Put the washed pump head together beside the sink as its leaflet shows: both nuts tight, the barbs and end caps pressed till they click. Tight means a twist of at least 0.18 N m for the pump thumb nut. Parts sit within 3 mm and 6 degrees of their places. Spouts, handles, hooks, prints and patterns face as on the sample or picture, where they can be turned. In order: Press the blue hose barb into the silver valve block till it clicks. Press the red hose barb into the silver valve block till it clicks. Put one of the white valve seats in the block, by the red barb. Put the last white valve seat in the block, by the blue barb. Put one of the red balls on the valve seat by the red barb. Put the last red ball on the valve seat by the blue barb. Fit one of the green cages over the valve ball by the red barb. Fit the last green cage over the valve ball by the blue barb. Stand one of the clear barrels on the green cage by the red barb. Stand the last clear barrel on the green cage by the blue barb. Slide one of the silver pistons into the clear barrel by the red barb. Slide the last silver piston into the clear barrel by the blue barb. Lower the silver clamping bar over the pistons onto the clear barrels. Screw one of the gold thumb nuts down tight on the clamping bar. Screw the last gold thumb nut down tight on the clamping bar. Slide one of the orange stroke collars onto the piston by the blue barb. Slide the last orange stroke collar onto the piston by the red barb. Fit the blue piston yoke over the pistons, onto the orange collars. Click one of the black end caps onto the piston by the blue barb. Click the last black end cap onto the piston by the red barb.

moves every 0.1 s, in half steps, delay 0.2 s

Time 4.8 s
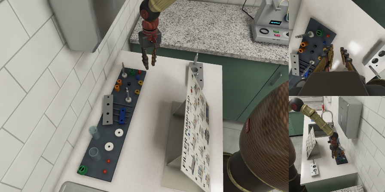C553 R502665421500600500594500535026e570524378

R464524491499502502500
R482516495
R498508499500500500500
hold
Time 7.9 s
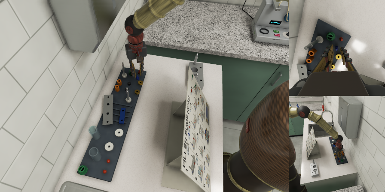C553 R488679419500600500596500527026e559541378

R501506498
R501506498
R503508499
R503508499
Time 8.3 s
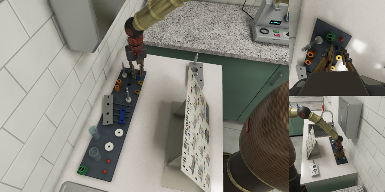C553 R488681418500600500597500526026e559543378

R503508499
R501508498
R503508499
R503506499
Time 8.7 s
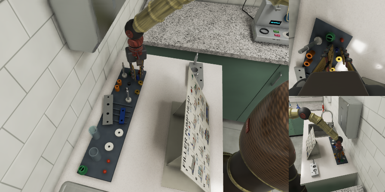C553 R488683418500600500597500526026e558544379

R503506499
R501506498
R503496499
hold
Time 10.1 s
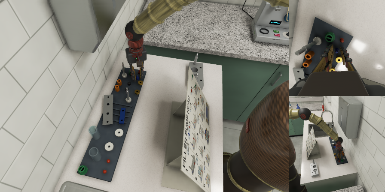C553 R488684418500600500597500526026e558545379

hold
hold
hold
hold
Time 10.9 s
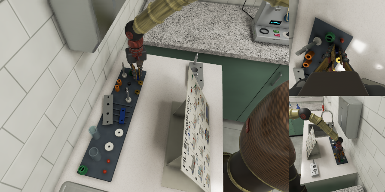C553 R488684419500600500597500526013e558546379

hold
R503482499
R505468498500502500500
R526454497500504500500
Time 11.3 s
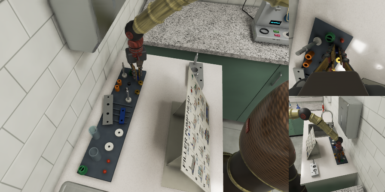C553 R488684419500600500597500526012e558546379

R552454495500510500500
R581454496500520500500
R598458496498528499500
R607464496499534497500
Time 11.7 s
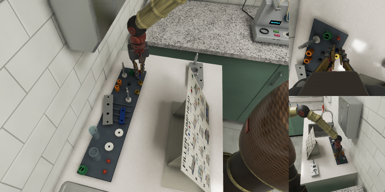C553 R492678418500600500597500523012e562537378

R608468498499534497500
R608470498499534497500
R611470498499534497500
R613472498501534498500
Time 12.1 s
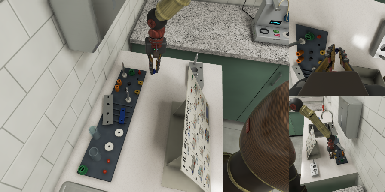C553 R513670418499600500600501501012e573523378

R613472498501534498500
R612476500499536497500
R612480500499536497500
R611488498499534497500
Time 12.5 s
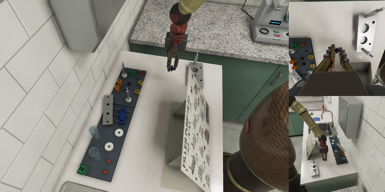C553 R535665418499600500598501478012e585512378

R609496492501534498500
R601508481501532498500
R590522472501530498500
R566532466501520498500
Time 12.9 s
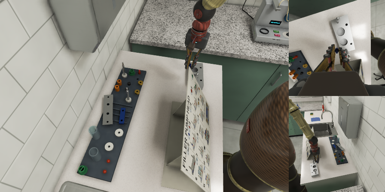C553 R557663418500600500589500455012e597505378

R542534465501512498500
R522528475500506500500
R510520485
hold
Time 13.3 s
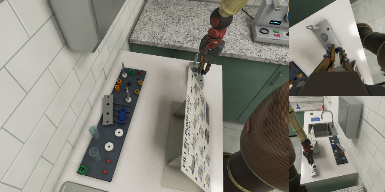C553 R571669413500600500581500442012e601505379

R502500496
hold
hold
hold
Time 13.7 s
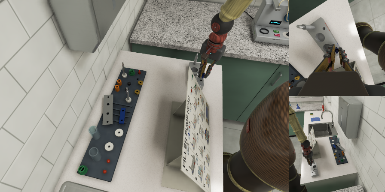C553 R572672411500600500580500441012e601506380

hold
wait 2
R500500496
R500504496
R499506497
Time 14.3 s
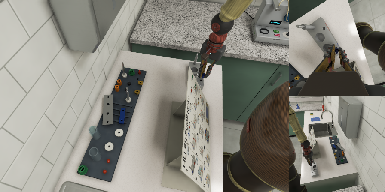C553 R572672411500600500581500441012e600507380

R496508498
R496508498
R497508496
R499506497
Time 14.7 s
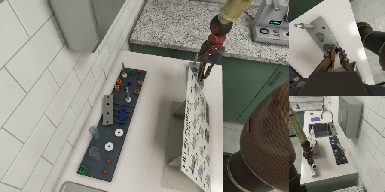C553 R572674411500600500581500441012e600508381

R500508496
R502508496
R502508496
R501508498
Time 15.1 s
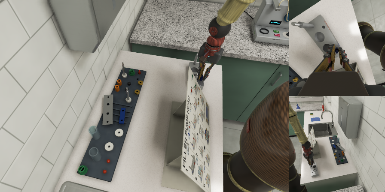C553 R571676411500600500581500441012e598510382

R501508498
R501506498
hold
R502496496
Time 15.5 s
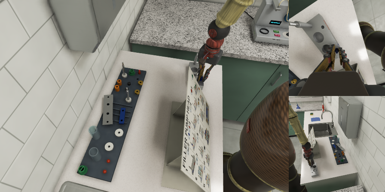C553 R571678411500600500581500441012e597511383

hold
hold
hold
hold
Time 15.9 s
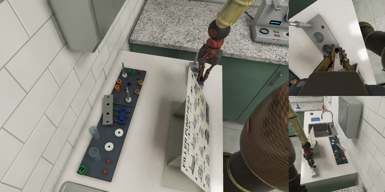C553 R571678411500600500581500441012e597511383

hold
R502504496
R502512496
R502518496
R502526496
R503528495
R503532495
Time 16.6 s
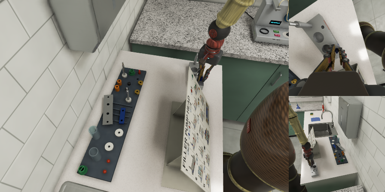C553 R571678411500600500581501441012e597512383

hold
hold
R503520495
R502508496
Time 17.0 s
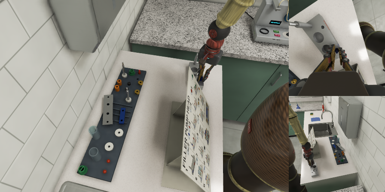C553 R571678411500600500581501441012e597512383

R502500496
R502494496
hold
hold
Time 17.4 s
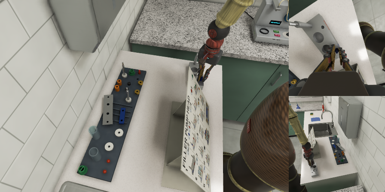C553 R571678411500600500581500441012e597512383

R502494496500500500510
hold
hold
hold
hold
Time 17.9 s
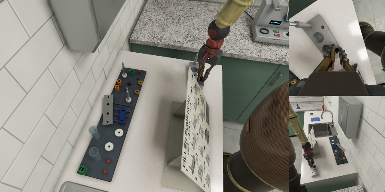C553 R571678411500600500581500441012e597512383

R501496498
hold
hold
hold
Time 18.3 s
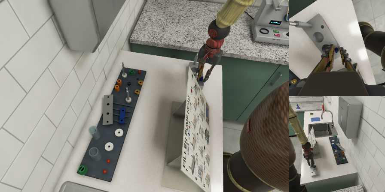C553 R571678411500600500581500441022e597511383

R501482498
R499464497
R493444505502502501500
R484436514500506500504
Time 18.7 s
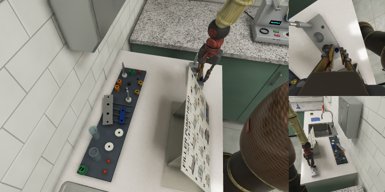C553 R571677411500600500581500441022e598511382

R456436534500518500500
R430444545500530500500
R409456544500538500500
R397466536500540500500
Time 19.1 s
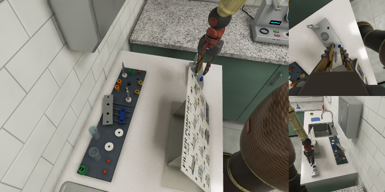C553 R567666414500600500577501437022e601504378

R393476527500540500500
R392482519500540500500
R392490515500540500500
R391496512501540503500
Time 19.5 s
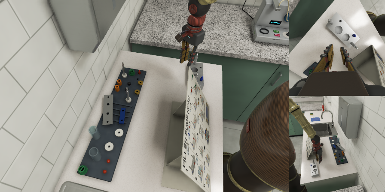C553 R547659422500600500557500418026e593506378

R389504511501540503500
R390510510501540503500
R392520511501540503500
R395530508502540505500
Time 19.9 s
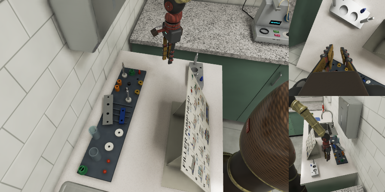C553 R525659425501600500532500405026e582514380

R402540507502540505500
R411546504502536505500
R428548504501528503500
R447542503500518500500
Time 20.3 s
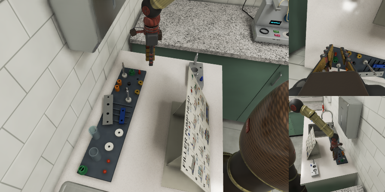C553 R503665428500600500505500400026e570527381

R470532503
R487522500500502500500
R498510499
hold
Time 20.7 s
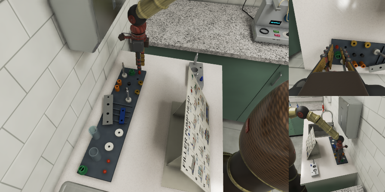C553 R491674429500600500490500400026e562541383

hold
hold
R502498496
hold
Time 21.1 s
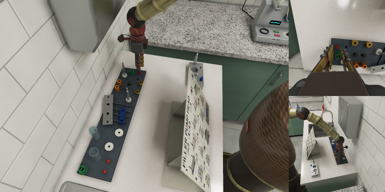C553 R490676429500600500490500400026e562542383

R502498496500502500500
R502504496500512500500
R503514495500520500500
R504522496500518500500
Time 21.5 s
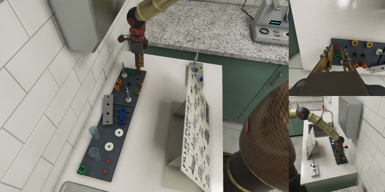C553 R490676429500600500490500400026e562543383

R504524497
R503524499
R501520498
R502514496
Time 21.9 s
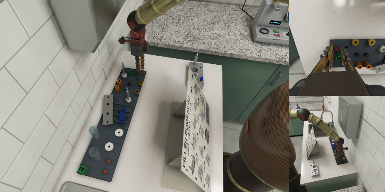C553 R490680428500600500480500402026e561546384

R502508496
hold
R503498499
R503496499502500501474
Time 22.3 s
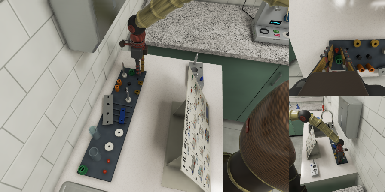C553 R490684428500600500480500402026e560548384

hold
hold
hold
hold
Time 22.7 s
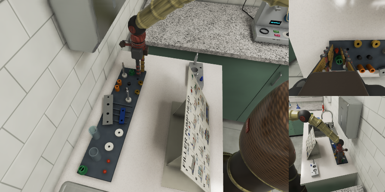C553 R490685428500600500480500402026e560548384

hold
hold
hold
hold
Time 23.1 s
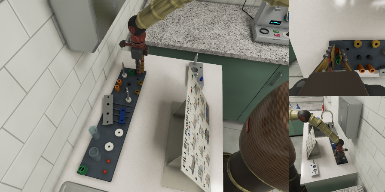C553 R490684428500600500480500402013e560548384

hold
hold
hold
R501482498
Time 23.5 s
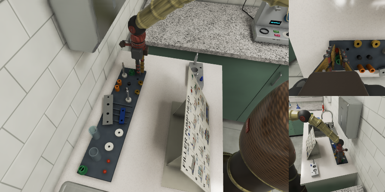C553 R490684428500600500480500402012e560548384

R506470496
R525458495
R551462492
R578464492498502499500
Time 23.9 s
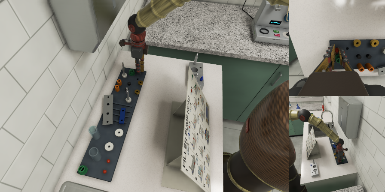C553 R490682428500600500480500402012e561546384

R599472489499504497500
R610478490
R613480489501504498500
R613482489498506499500
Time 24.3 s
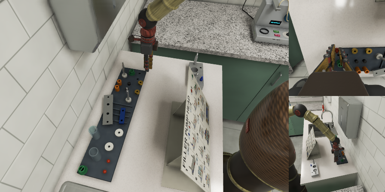C553 R507675427500600500478500402012e571530383

R611484489
R612486491499504497500
R612486491501504498500
R612486491501504498500
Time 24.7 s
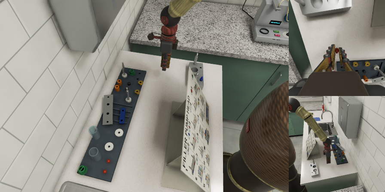C553 R527673425499600500476500403012e579522383

R614488492501504498500
R614492497499504497500
R612496500499504497500
R603500509501504498500
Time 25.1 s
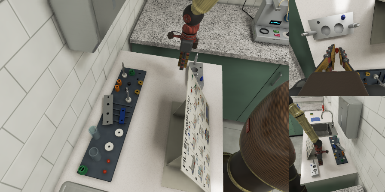C553 R549671424499600500473500404012e591513384

R591504519501504498500
R563510531
R537512539
R515516532
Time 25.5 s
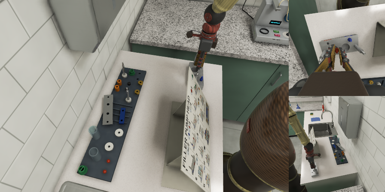C553 R572671427500600500470500405012e603510388

R504512520
R502506505
R501498498
hold
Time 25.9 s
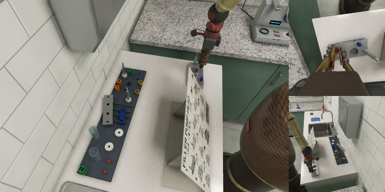C553 R574675434501600500470500405012e603514392

hold
hold
R500500500
R501502498
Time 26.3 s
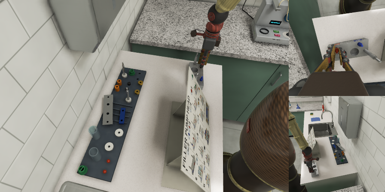C553 R574675433500600500470500405012e603514392

R501506498
R502506496
R502508496
R502506496
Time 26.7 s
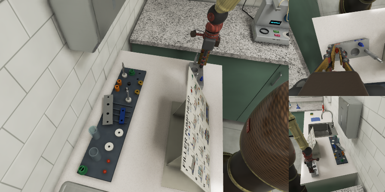C553 R574676434500600500470500405012e603515392

R501508498
R501506498
R501504498
R501496498
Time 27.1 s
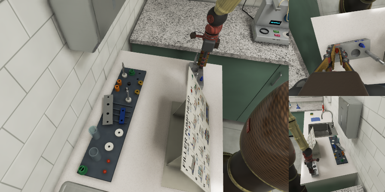C553 R574678434500600500470500405012e602516393

hold
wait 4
R502504496
R502510496
R502516496
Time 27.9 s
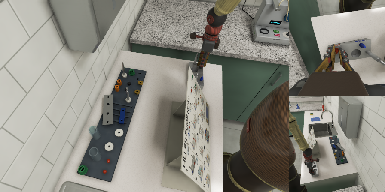C553 R574678434500600500470500405012e602516393

R502524496
R502528496
R502528496
R502528496
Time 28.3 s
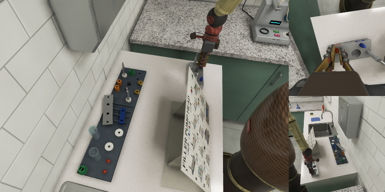C553 R574679434500600500470500405012e602517394

hold
hold
R502518496
R502506496
R501500498
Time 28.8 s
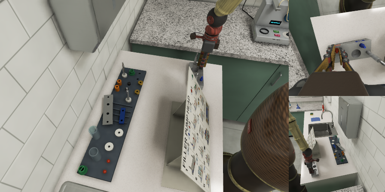C553 R574679433500600500470500405012e602517394

R501494498
hold
R501492498
hold
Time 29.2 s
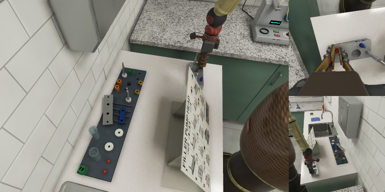C553 R574679434501600500470500405012e602517393

hold
R502496496
hold
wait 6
R501496498500500500510
